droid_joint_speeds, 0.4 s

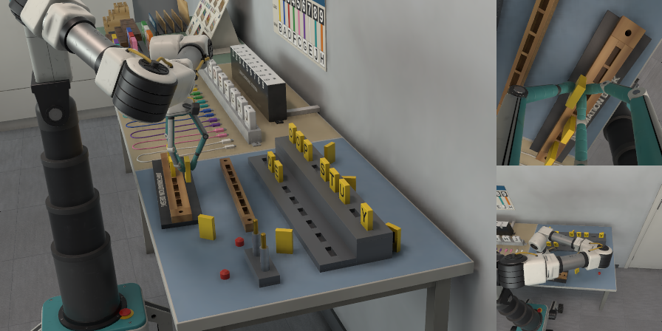R joints 53 62 -76 134 -118 88 74, 292 -192 93, 5 -1 -100, -100 7 -5, 8, tips 0 -13 199, 7 7 197, -5 7 197. Torso joints 443. Base. Camera 103 -1774 813, 19 89 -42, 97 -24 -6

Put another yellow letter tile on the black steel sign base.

[-0.04, -0.25, -0.11, 0.04, -0.17, 0.08, 0.26, 1.00, 0.000, 0.000, 0.000, 0.002, -0.003, 0.002, 0.000, 0.000, 0.000, -0.001, 0.000, 0.000, 0.000]
